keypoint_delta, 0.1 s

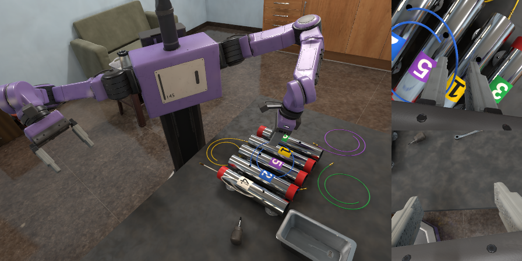R -394 428 445, 57 71 -42, -59 0 -81, 94. L 199 611 618, -28 96 8, 27 0 96, 26. Base. Camera 737, -9 65 75, 99 13 0

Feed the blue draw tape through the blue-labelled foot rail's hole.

R500500500 L498514500494500476507500527 B500500500
